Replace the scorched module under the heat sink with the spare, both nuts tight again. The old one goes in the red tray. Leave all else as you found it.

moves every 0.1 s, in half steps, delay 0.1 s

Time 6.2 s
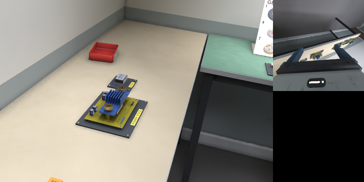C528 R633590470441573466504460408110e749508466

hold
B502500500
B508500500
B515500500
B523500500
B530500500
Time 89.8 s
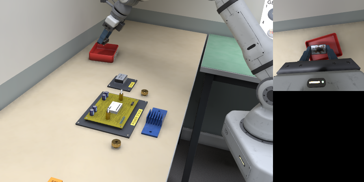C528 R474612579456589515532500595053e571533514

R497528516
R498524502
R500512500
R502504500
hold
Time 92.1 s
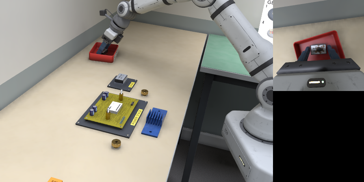C528 R474627583455588515532500595062e567541520

R502486500
R500472500
R502448496
R505430486
R512434463
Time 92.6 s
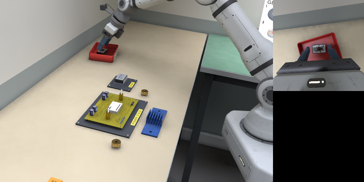C528 R474619582455588515532500595062e568538519

R521454439500498498500
R528476414
R533490402500498498505
R537498398
R537498398
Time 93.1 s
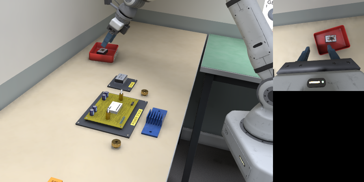C528 R481611562456589514531500595063e576525506

R535498398498500496500
R535498398498498496500
R535500398
R535498398500498498500
R535498402
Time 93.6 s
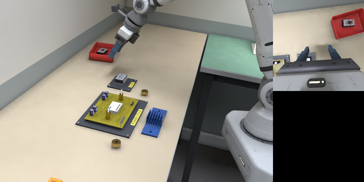C528 R490610535457589514530500595067e587514491

R531500410498498498500
R524510431498498498500
R516524453
R509536478
R504538492
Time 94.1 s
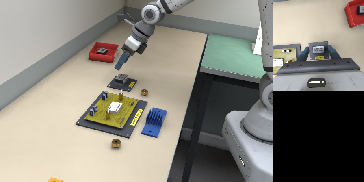C528 R497614516458590513529500596067e594509482

R500528500
R500514500
R500504500
hold
hold
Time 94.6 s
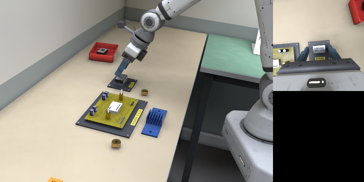C528 R497619516458590512529500596067e592510483

hold
R502508502
R502516502
R502526502
R502532500
R502526500
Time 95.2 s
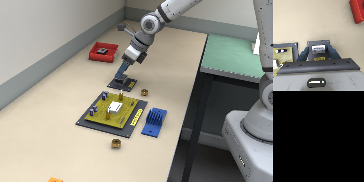C528 R497622516458590512528500596067e590511484

R502514500
R502506500
R500502500
hold
R500498500500500500460
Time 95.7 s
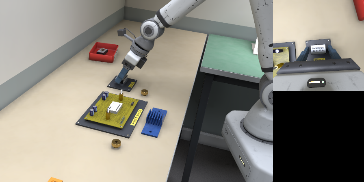C528 R497626516458590512529500596067e588512485

R500498500500500500460
R500500500500500500460
R500500500500500500460
R500500500500500500460
R500500500500500500490
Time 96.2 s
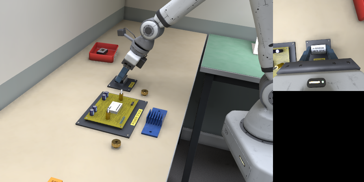C528 R497626516458590512529500596053e588512485

R500500500500500500490
R500500500500500500490
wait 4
R500488500
R500474498
R500454498
R500440496
R499440484
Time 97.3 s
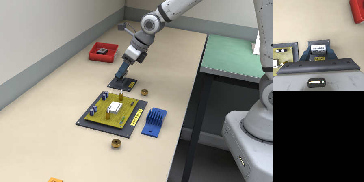C528 R497619516458590512529500596053e591511483

R498450464
R497472434
R495488412
R493498398
R493500394
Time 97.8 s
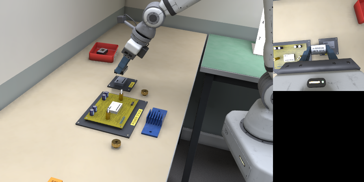C528 R496610500458590513529500596053e598508477

R495500394
R495500394
R495500398500500498500
R493502404
R494514426
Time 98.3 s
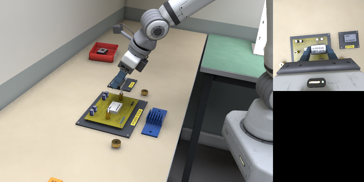C528 R495610472459590513529499596053e598508469

R498526452
R499534478
R500536494
R500526500
R502514500
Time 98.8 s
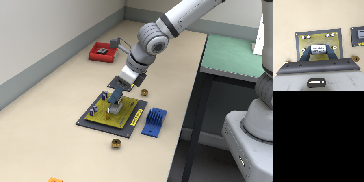C528 R494618463459590513529500596053e592509465

hold
hold
hold
R500508502
R500516502
R500516500
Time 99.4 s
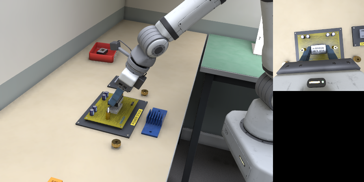C528 R494620463459590512529500596053e591510465

R500512500
R500510500
R502512500
R502510500500502500500
R502510500
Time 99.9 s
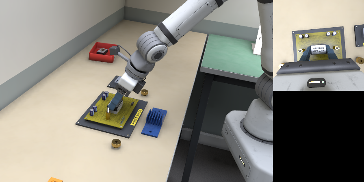C528 R494623463458590512529500596053e589511465

hold
hold
R502506500
R502502500502500498510
R502502500502500498509
hold
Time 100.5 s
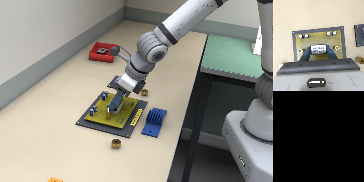C528 R494623463458590513529500596053e589511465

R502500500500500500500
R500496500
R500486502
R500474500
R506454498
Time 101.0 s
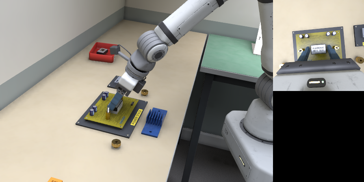C528 R494622463458590513529500596062e589511465

R514442495
R536452490
R559470483500500498500
R583486476
R595494473498498498503
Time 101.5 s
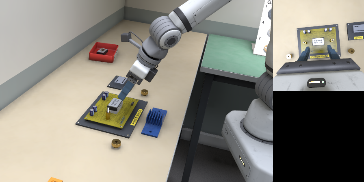C528 R504611460459590513529500596062e602506466

R595498473498498496500
R585502476
R561520481
R538538490
R516544495
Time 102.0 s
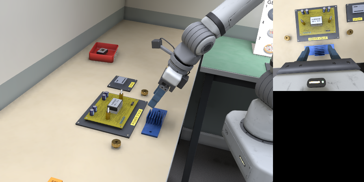C528 R525613454460591512528500596065e619503468

R504540498
R500526500
R500514500
hold
R500502500
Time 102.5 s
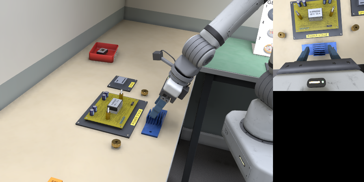C528 R526621453460591512528500596065e614504466

hold
hold
R500508500
R502518500
R502528500
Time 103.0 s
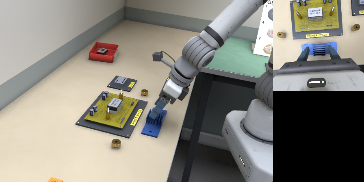C528 R526622453460591511528500596065e614504466

R502532500
R500526500
R500516502
R500506502
hold
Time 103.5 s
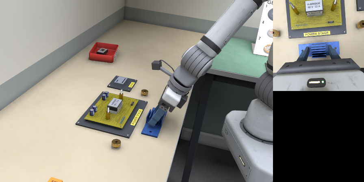C528 R526628454460591511528500596065e608505464

hold
R500500500500500500460
R500500500500500500460
R500500500500500500460
hold
R500500500500500500460
R500500500500500500460
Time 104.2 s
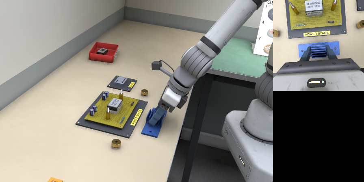C528 R526629454460591511528500596047e608505464

R500500500500500500490
R500500500500500500490
R500500500500500500490
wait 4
R500486500
R498468500
R490444503
R476428507
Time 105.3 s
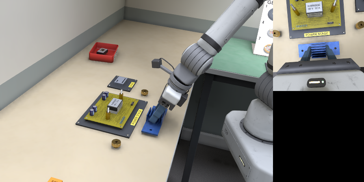C528 R526626454461591511528500596047e610505465

R447434515
R417452522
R399468527
R397476529
R411480525
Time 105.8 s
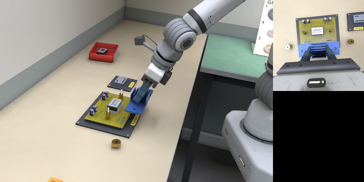C528 R510611458461591511528500596047e608505466

R429486520
R459500512
R480516507
R494518502
R500512500
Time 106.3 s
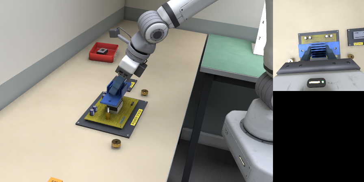C528 R494610463461591512528500596047e596508466

hold
hold
hold
R500504500
R500512500
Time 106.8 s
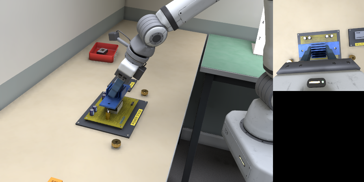C528 R494612463460591512528500596047e595509466

R500514500
R502512500
R502512500
R500514500
R500514500
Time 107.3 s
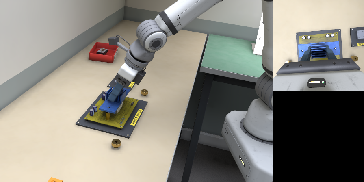C528 R494616463460591512528500596047e593509466

R500514500
R500510500
R502508500
hold
hold
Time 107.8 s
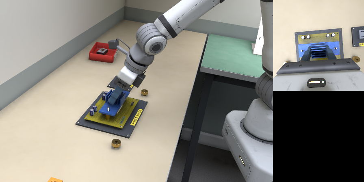C528 R494618463460591512528500596047e591510465

R502504500
R500502500500500498513
hold
hold
hold
hold
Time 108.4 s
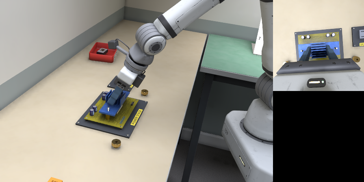C528 R494619463461591512528500596058e591510465

hold
R500496500
R500486500
R502472500
R502456494502494498500
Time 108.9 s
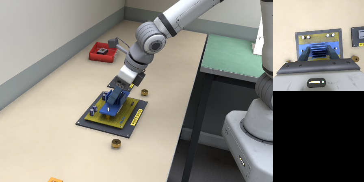C528 R494617463461591512528500596060e592510466

R501448482504482494500
R504466458507456486500
R507492436511430479478
R506508416513410475500
R507512408515398473500
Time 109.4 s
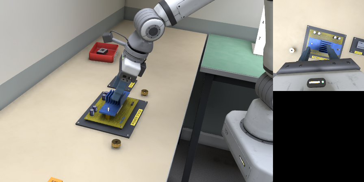C528 R495609452468595504489492599053e594509465

R509512405515392473500
R511512407513392473500
R511510411513394475500
R510514417511402477500
R507528438507426482500
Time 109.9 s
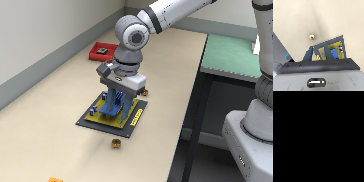C528 R497612428492600499411494545038e583514456

R504542462503452488500
R503548484500476496500
R502544494
R500530500
R500516500
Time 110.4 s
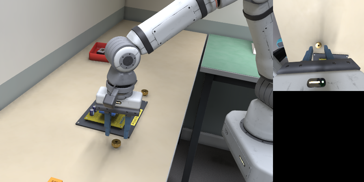C528 R498623420500600500401500515038e575520450

R500506502
hold
hold
hold
R500506500
R500516498
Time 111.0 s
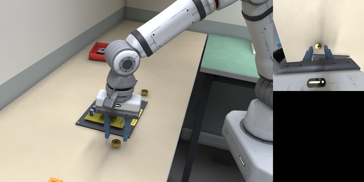C528 R498624420500600500401500515038e574521450

R500526498
R500530498
R500524500
R500514500
hold
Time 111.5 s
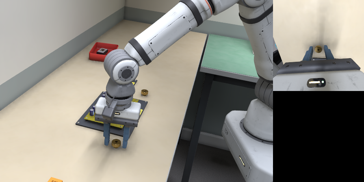C528 R498630420500600500401500515038e572523449

hold
R500500500500500500461
hold
hold
hold
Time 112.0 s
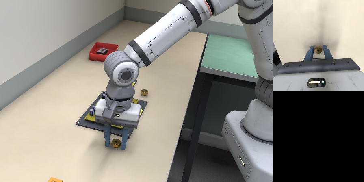C528 R498631420500600500401500515029e571523448

hold
hold
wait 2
R500488500500492500500
R500474500500482500500
R500452504500462500500
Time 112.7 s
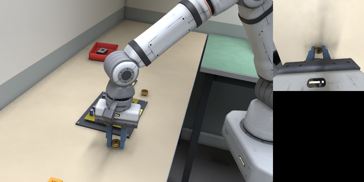C528 R498631420500600500401500513024e572523449

R497436510500442500500
R493434528500422500500
R488446547500406500500
R483462563498400500500
R480476571498398498500
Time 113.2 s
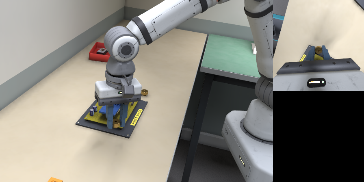C528 R496616426500600500410500456024e577518453

R480482575500398500500
R482486573500402500500
R485488561500418502500
R488494547500438500500
R493506526500462500500
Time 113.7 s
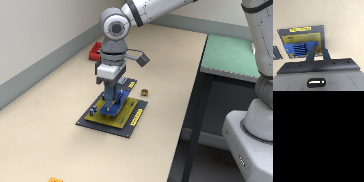C528 R492611444500600500477500403024e576518460

R497520510500484500500
R500520502
R500512500
hold
hold
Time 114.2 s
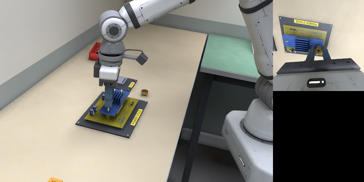C528 R491614448500600500494500400024e574518462

hold
R500502502
R498506502
R498510500
R500510500
R500510500
